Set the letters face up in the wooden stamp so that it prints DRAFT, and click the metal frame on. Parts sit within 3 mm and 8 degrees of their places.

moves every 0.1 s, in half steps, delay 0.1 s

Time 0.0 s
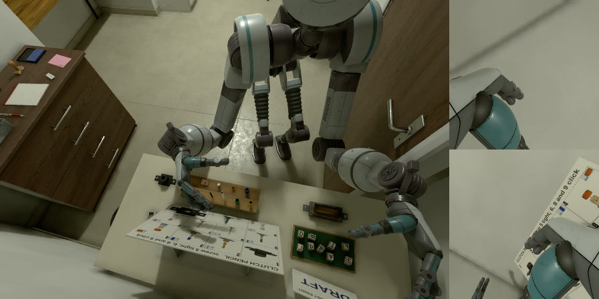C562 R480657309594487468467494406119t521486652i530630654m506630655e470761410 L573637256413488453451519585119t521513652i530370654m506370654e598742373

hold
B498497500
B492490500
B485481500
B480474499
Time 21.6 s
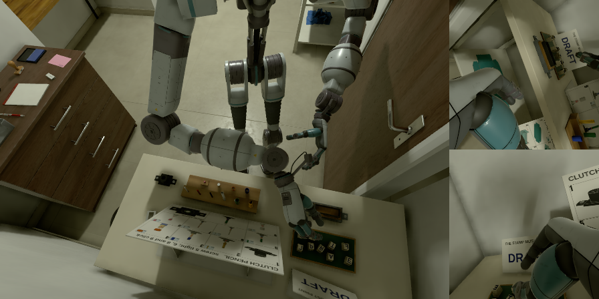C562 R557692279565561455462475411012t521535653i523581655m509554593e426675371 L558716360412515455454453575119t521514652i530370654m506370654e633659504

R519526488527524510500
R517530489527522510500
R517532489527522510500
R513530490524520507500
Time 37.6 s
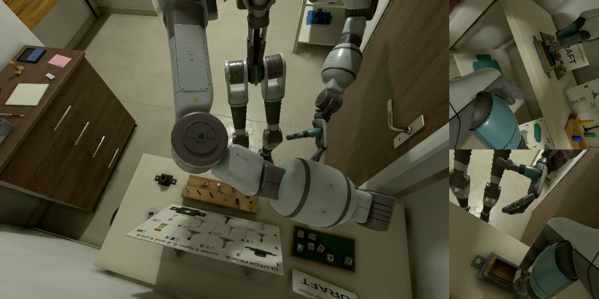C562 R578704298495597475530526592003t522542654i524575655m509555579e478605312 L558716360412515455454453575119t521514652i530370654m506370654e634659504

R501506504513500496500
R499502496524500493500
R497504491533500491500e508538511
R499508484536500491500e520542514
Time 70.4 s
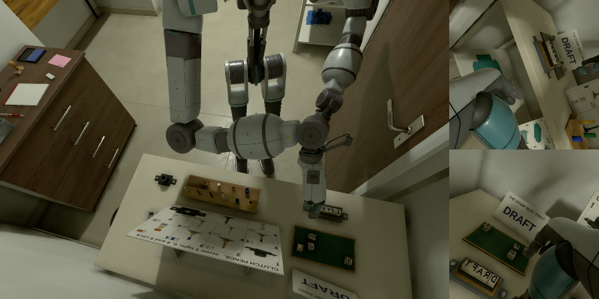C562 R553689303510599490486491401050t522511653i522610655m508554593e449676362 L558716360412514455454453575119t521514652i530370654m506370654e634659504

R396464525474462505500t502509484i501490490e334454524
R394470522472464505500i502491485e330442537
R391474522470464507500t500503493i502493487e328428549
R388482522470466507500t500504496i499502507m500500499e328418561
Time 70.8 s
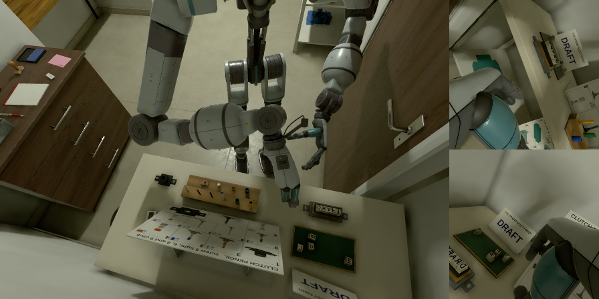C562 R533681307511596473512472405032t524523636i523595642m508554593e417667366 L558716360412514455454453575119t521514652i530370654m506370654e634659504

R388488522472468508500t500501498i499502503m500501500e335406568
R388490519473468509500t500499501i501499496m500501500e345392572
R387494518477468511500t500500502i501495493m500500499e356376575
R384498515481470512500t500504501i501494497m500499496e370366576
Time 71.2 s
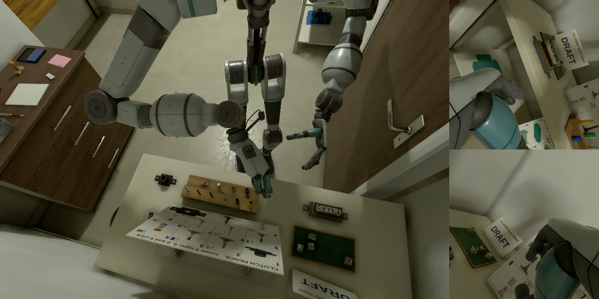C562 R510678310512589457535456418030t524524634i524594641m508555593e385649378 L558716360412515455454453575119t521514652i530370654m506370654e634659504

R384500512486472514500t500506499i501494499e386358574
R382502511490472515500m500500496e404352570
R382504508494472517500m500500496e420350567
R384510507500472517500i500499499m500500496e435352560
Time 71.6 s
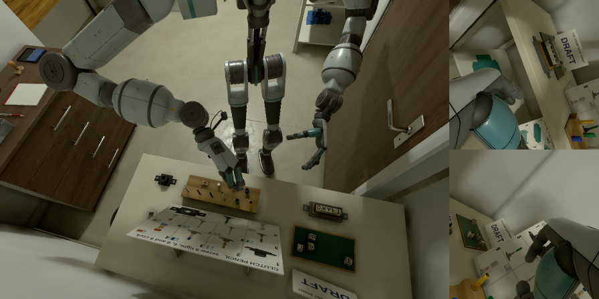C562 R488677313512586450555453431021t524530634i525588639m508554588e362622393 L558716360412515455454453575119t521514652i530370654m506370654e634659504

R383510502505472517500t500494499i500504496m500500506
R387510501510474516500
R402512500514478514500
R419512497514480512500
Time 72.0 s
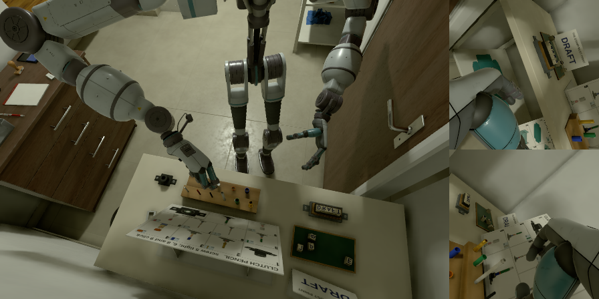C562 R465679314510589455572462442027t524525633i525591635m509554592e351594404 L558716360412515455454453575119t521514652i530370654m506370654e634659504

R429512496513482510500
R441510496511486509500
R458506496508490506500
R470506498508492503500
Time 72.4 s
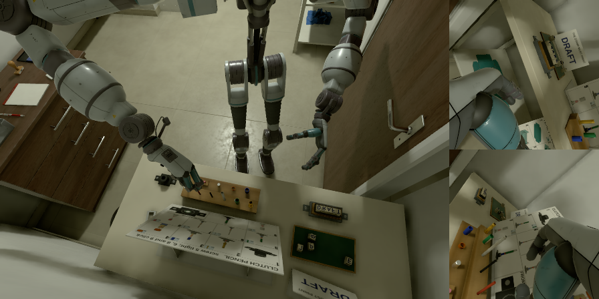C562 R452680314509592463580471448028t524524633i525592635m508554593e349583409 L558716360412515455454453575119t521514652i530370654m506370654e634659504

R472506500507494504500
R472506500507494504500
R473504498507492504500
R473506498506492503500e501482496 Le499500501
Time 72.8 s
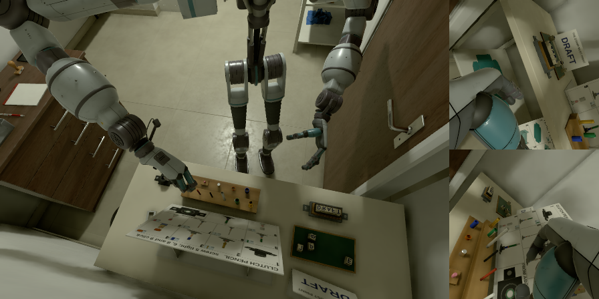C562 R446681313508594467583476450028t524524633i525592635m508554593e349580410 L558716360412515455454453575119t521514652i530370654m506370654e634659504

R473506498506492503500e501480496
R468508498507492504500e503482494
R463506494507490504500e503482497
R466506494508490503500
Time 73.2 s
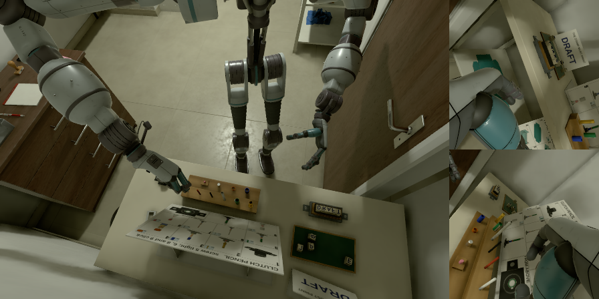C562 R441683313507596471587480454028t524524633i525592635m508554593e349577410 L558716360412515455454453575119t521514652i530370654m506370654e633659504

R466508494510490504500
R466508494510490504500
R466508494508490503500
R452512488511486503500
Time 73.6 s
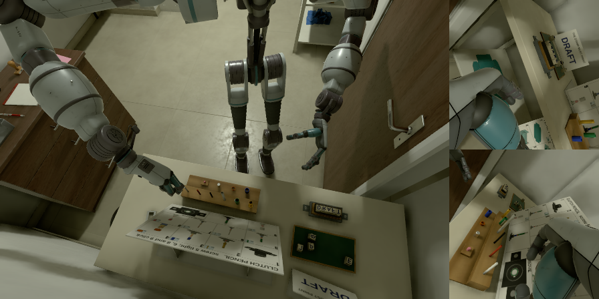C562 R434684312506597478590485459028t524524633i525592635m508554593e349576409 L558716360412515455454453575119t521514652i530370654m506370654e633659504

R427520479518478507500
R406528469522470509500
R399534459521466507500
R405540450518466507500
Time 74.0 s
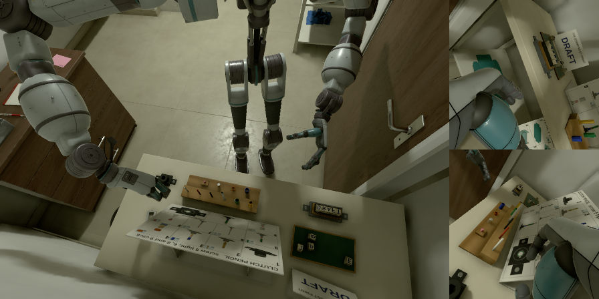C562 R419688308505599490596493473028t524524633i525592635m508554593e350583408 L558716360412515455454453575119t521514652i530370654m506370654e633659504

R412544441515466507500
R428550428511470506500
R448554414507476504500
R473554412503484506500
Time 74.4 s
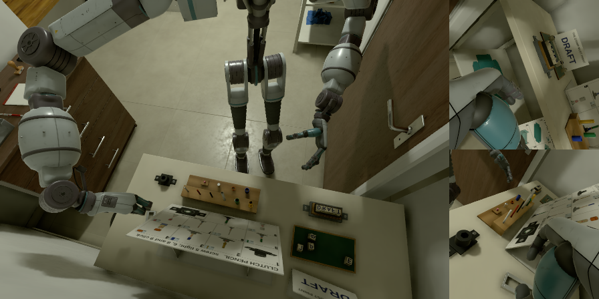C562 R402697296505600499600495495029t524524633i525592635m508554593e355607399 L557716360412515455454453575119t521514652i530370654m506370654e633659504

R497546419
R511536437
R518524455
R516516473
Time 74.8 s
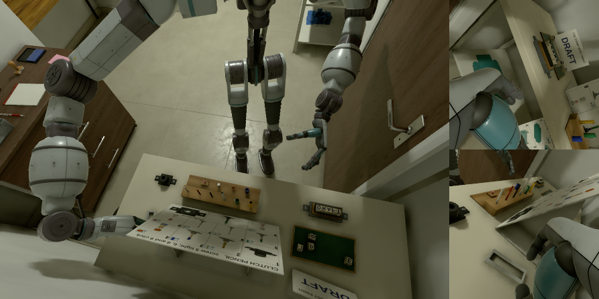C562 R401706281504600500600496500029t524524633i525592635m508554593e366625384 L558716360412515455454453575119t521514652i530370654m506370654e633659504

hold
hold
hold
R500500500500500500500
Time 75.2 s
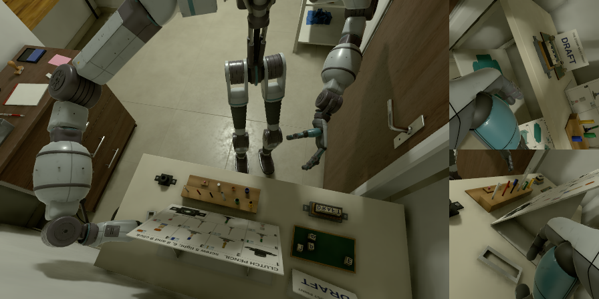C562 R403707279502600500600498500029t524524633i525592635m508554593e369627381 L558716360412515455454453575119t521514652i530370654m506370654e633659504

hold
R500502500
R503506509
R508512520500502500500
R515518530500506500500e483490525
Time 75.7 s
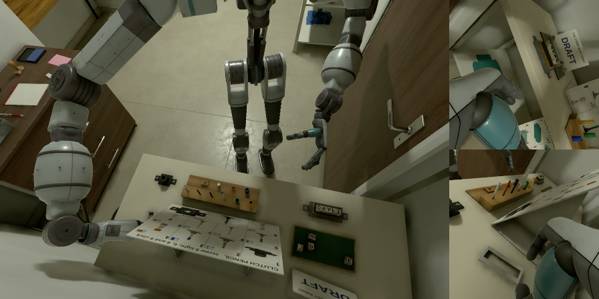C562 R403708280502600500600498500029t524524633i525592635m508554593e369627382 L558716360412515455454453575119t521514652i530370654m506370654e633659504

R518524536500510500500
R518536536501510499500
R516544529500508497500
R514544517
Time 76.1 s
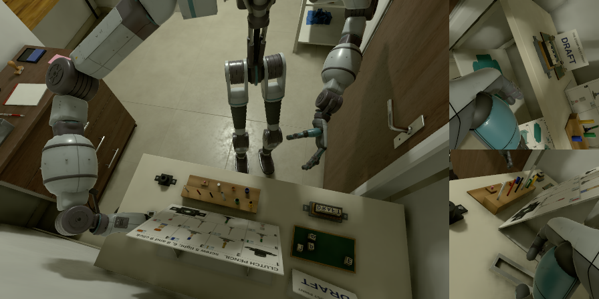C562 R406714287502600500600498494029t524524633i525592635m508554593e366626387 L558716360412515455454453575119t521514652i530370654m506370654e633659504

R507536507
R501524501
R500516503
hold
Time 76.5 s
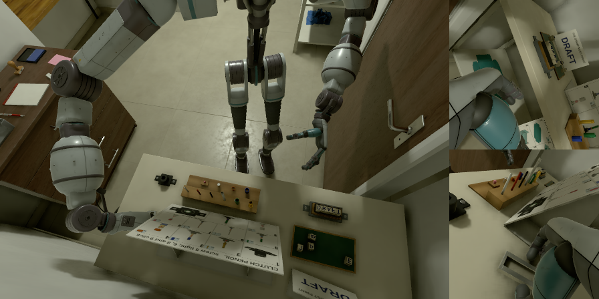C562 R408720288503600500600497493029t524524633i525592635m508554593e367629388 L558716360412515455454453575119t521514652i530370654m506370654e633659504

Rt500500501
hold
Ri500501501
Rt501500501
R500508500
Re510522507
Re515538513
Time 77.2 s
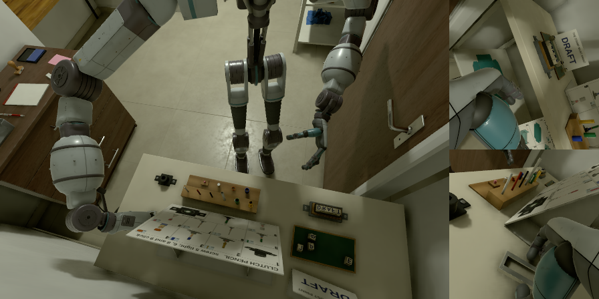C562 R408720288503600500600497493028t524525633i525592635m508554593e367629388 L558716360412515455454453575119t521514652i530370654m506370654e633659504

Re520548517
Re522550517
Re527552516
Rt501499502i499501501e528552515
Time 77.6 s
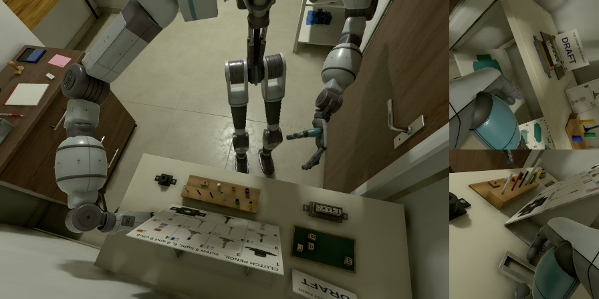C562 R408720288503600500600497493028t524525633i525592635m508554593e370637391 L558716360412515455454453575119t521514652i530370654m506370654e633659504

Re529552513
Re534554512
Rt501501500i500499500e537552509
R500506500t500505500i500496500
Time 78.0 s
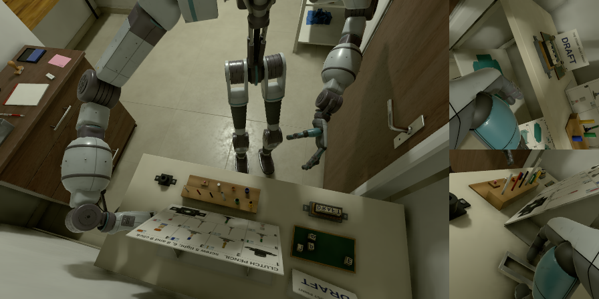C562 R408719288503600500600497493028t524525633i524592635m508554593e375646394 L558716360412515455454453575119t521514652i530370654m506370654e633659504

R500504500
R501502499t500505500i501495500e504506501
Ri501495500e504506501
Rt500502500i501495500
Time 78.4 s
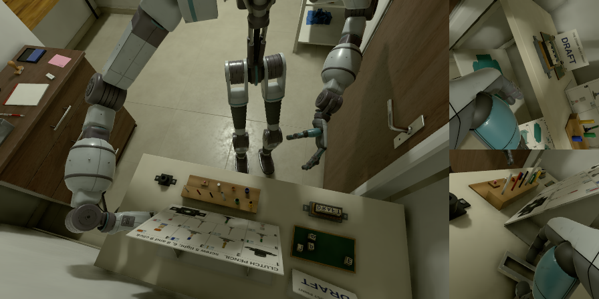C562 R408720288503600500600497493022t524529633i525588635m508554593e378650394 L558716360412515455454453575119t521514652i530370654m506370654e633659504

Rt500502500i500495500
Rt500499500i499500500
Rt500500499i500499499m500500499
Rt500502499i500497499m500500496
R499500501t501504499i501495498
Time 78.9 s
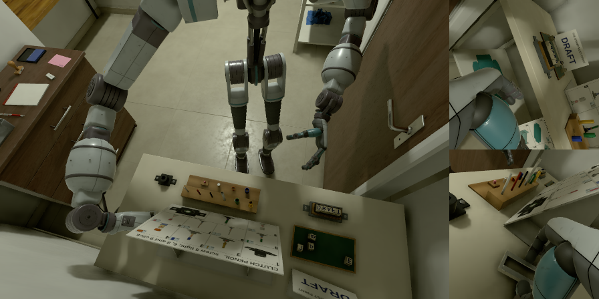C562 R408720288503600500600497493019t524530633i525584635m509554592e378651394 L558716360412515455454453575119t521514652i530370654m506370654e633659504

R499498501m500500496
R500496500t500505499i501494499m500500496
R500490500m500500496
R497480503m500500496
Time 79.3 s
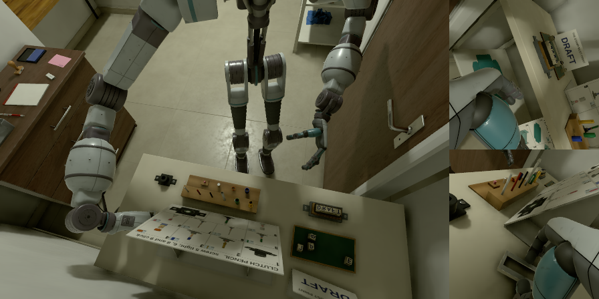C562 R408719288503600500600497493016t525532633i526583635m509554586e378651395 L558716360412515455454453575119t521514652i530370654m506370654e633659504

R491468511t500505498i501494498m500500496
R487460521m500500496
R487450538
R489444555500502500500m500501497
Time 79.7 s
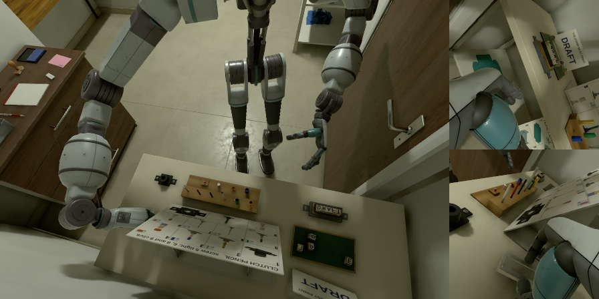C562 R406712291503600500600497493016t524532633i526583635m509555581e375648397 L558716360412515455454453575119t521514652i530370654m506370654e633659504

R504440568500508500500
R520440572499516499500e446442583
R537442567497522497500e456450587
R549448556493524496500e486492589
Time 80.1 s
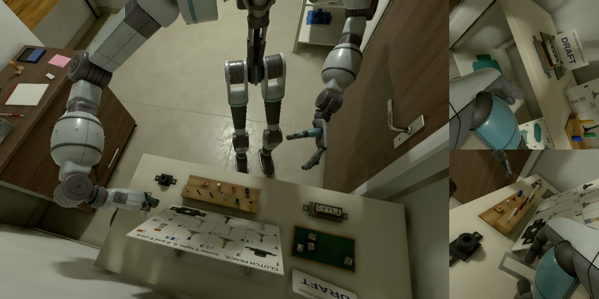C562 R408700304502600499599498486016t524532633i526583635m509555579e365639411 L558716360412515455454453575119t521514652i530370654m506370654e634659504

R557456548489528494500e510528594
R570456544483532491500e521540602
R581456541478534488500
R593456536473534487500
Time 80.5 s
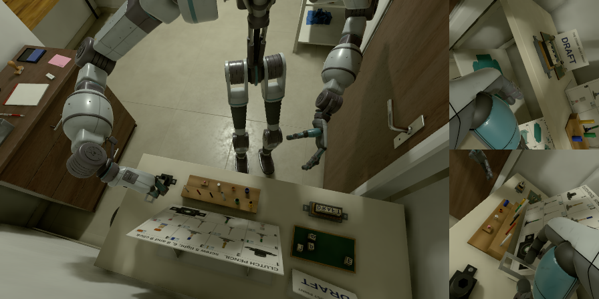C562 R421690313505599489594492467016t524532633i526583635m509555579e365640430 L558716360412515455454453575119t521514652i530370654m506370654e634659504

R597462529472532485500
R601464522472532485500
R603470514472530485500e582582574
R606472509473528484500e598592561
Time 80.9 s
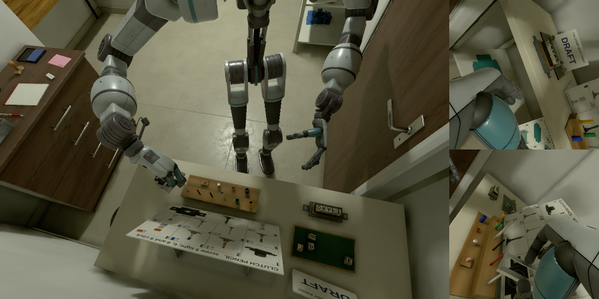C562 R441682318509595469583476449016t524532633i526583635m509555579e374651448 L558716360412515455454453575119t521514652i530370654m506370654e634659504

R609476506476528481500e615598550
R613478502480528483500e631600538
R613482499485526481500e649602528
R613484493489524483500e665598516
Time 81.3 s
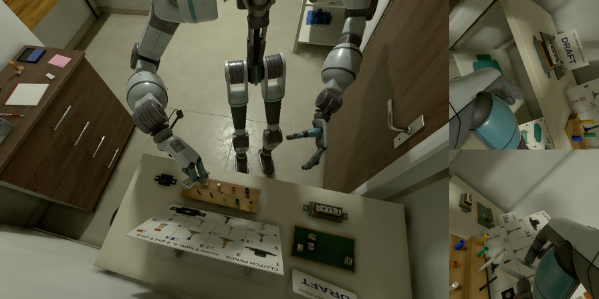C562 R463677318512588453568459439016t524532633i526583635m509555579e396670458 L557716360412515455454453575119t521514652i530370654m506370654e633659504

R612490492495524483500e677590507
R613488488499524484500e675574495
R613494488506524486500e640554481
R611494485510524487500e601536464
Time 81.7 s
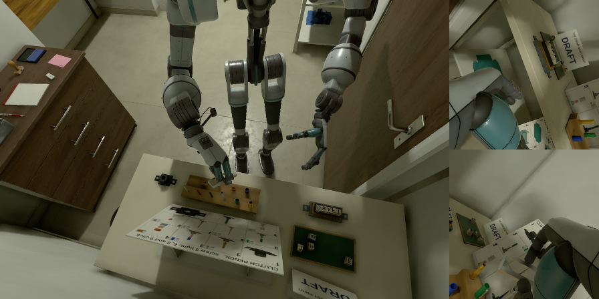C562 R485675316513585449551450430016t524532633i526583635m509555579e430688460 L558716360412515455454453575119t521514652i530370654m506370654e633659504

R609498483514524489500e580530450
R608500482516526490500e576528438
R609504481520526492500e571524423
R611508479521524493500e565520409
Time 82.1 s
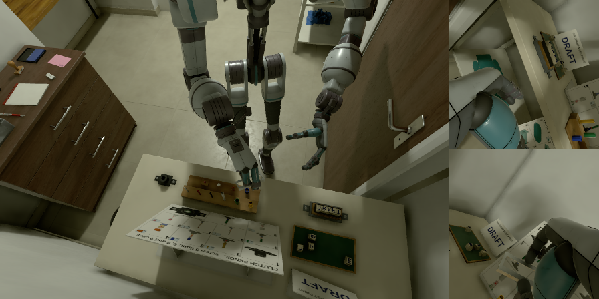C562 R507676313512589456534454418016t524532633i526583635m509555579e450695450 L557716360412515455454453575119t521514652i530370654m506370654e633659504

R611506476524524493500e561514396
R608516476526526495500e556510388
R605514474527526496500e553502376
R604524475527526499500e547496374
